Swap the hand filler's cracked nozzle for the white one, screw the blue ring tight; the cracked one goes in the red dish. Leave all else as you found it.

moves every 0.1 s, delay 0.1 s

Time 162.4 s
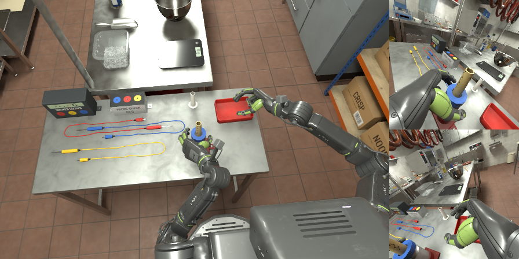C564 R540702372418557494492500600045t515517624i524577626m506577625r490540566l478539559e641692306 L501711346528558577594500466070t515496625i524410626m506411625r490459563l478460556e477734257

L494499502500542500500r500500502
L495499503500541499500e421461491
L496499504500539499500r500500502l500500501e426452498
L497499504500536499500r500501501e436445505
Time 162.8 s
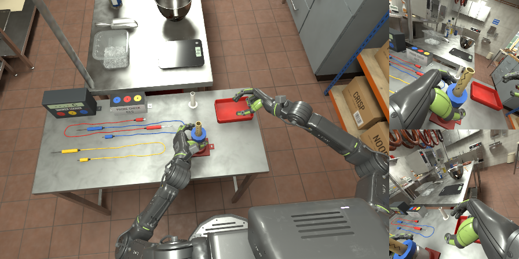C564 R540702372418557494492500600045t515517624i524577626m506577625r490540566l478539559e641692306 L500711346567558547557500418068t515494624i524412626m506412625r490459565l478460558e445723250

L497498504500531499500e447442512
L497498503500528500500l501501501e458443517
L496499504500526500500
L497499505500525500500
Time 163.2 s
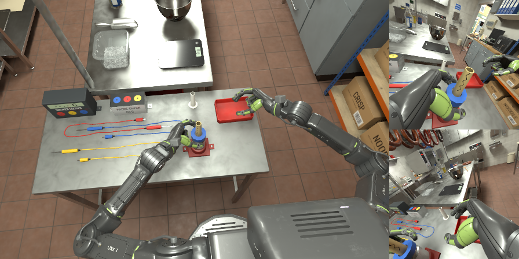C564 R539702372418557494492500600045t515517624i524577626m506577625r490540566l478539559e641692306 L500711347581558512515500401068t515494624i524412626m506412625r490460566l479461559e422700254

L498499505500525500500
L501499503500526500500
L503498503500528499500
L504498504500535500500
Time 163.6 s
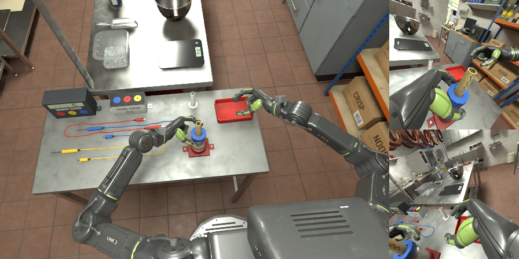C564 R539702372418557494492500600045t515517624i524577626m506577625r490540566l478539559e641692306 L500711348580557482478499402068t515494624i524412626m506412625r490460566l479461560e422695263

L505498505500542500500
L506498504500545500500
L506498503500544500500
L505498501500541500500
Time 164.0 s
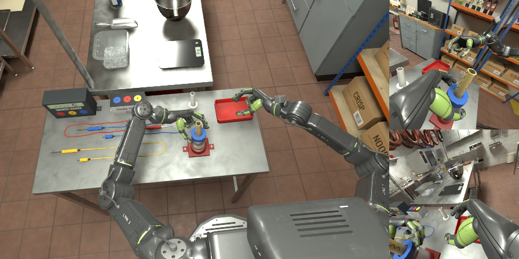C564 R539702372418557494492500600045t515517624i524577626m506577625r490540566l478539559e641692306 L500711349556557440427500432068t515494624i524412626m506412625r490460566l479461560e436696287

L505497500500535500500
L503498499500526501500
L501499498500514501500
hold
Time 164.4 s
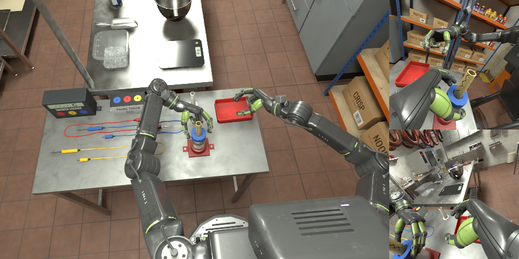C564 R540702372418557494492500600045t515517624i524577626m506577625r490540566l478539559e641692306 L501711349524557421404501472068t515494624i524412626m506412625r490460566l479461560e456686307

hold
hold
hold
Lt500499500m500501500
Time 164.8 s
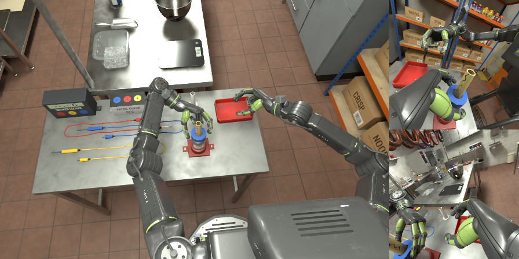C564 R540702372418557494492500600045t515517624i524577626m506577625r490540566l478539559e641692306 L501711349523557421404500473068t515494624i524412626m506412625r490460566l479461560e458685308

Lt500488500i500511500m500512500
hold
L499499498t500489500i500511500m500512500
L500499498501499500500t500501500i500508500m500501500
Lt501485498i499507499m500508498r500499499l500500499
